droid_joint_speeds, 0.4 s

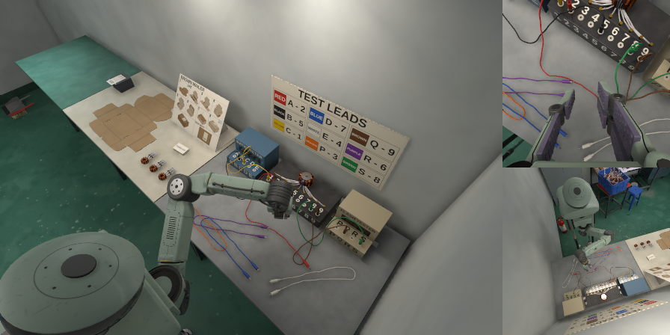R joints -43 115 68 103 -102 -107 82, 701 -77 200, 26 17 -95, 56 -83 1, 36. Torso joints 600. Base. Camera 262 -396 1122, 44 46 -77, 69 -73 -4

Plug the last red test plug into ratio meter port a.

[0.67, -0.04, 0.18, -0.56, -0.48, 0.04, -1.16, 0.70, 0.000, 0.000, 0.000, 0.000]
